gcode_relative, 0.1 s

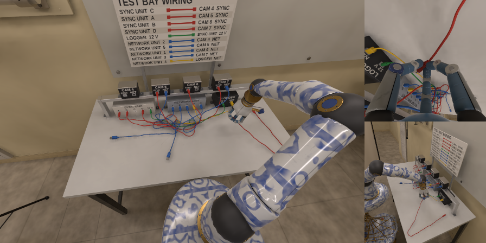R 520 -223 897, 20 9 -98, -62 78 -6, 5, tips 0 -13 146, 7 6 143, -5 7 144. Base. Head -8 50. Camera 16 140 1524, 64 -9 -77, -14 -99 0

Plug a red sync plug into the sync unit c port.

G91 G1 X-2.9 Y22.6 Z2.0 A0.0 B0.1 C2.3 S8.9
